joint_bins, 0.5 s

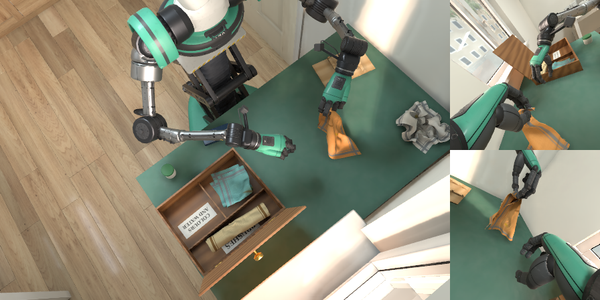R joints 41 37 -40 107 58 -56 -7, 529 -54 939, 18 20 -96, 62 74 27, 33, tips 15 23 125, 24 71 126, 6 71 125, -10 40 66, -21 39 60. L joints 44 39 -23 102 78 -75 -28, 529 134 1021, 13 -21 -97, -46 85 -25, 0, tips 16 -43 122, 23 -58 124, 6 -58 124, -10 -43 56, -22 -42 51. Torso joints 276. Base. Camera 863 -357 2203, -34 11 -93, 58 80 -12

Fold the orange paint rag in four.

116 123 120 108 128 147 114 88 128 128 128 128 128 128 128 128 128 128 128 128 128 128 128 125 125 124 118 127 130 123 0 128 128 128 128 128 128 128 128 128 128 128 128 128 128 128 160 128 128 128
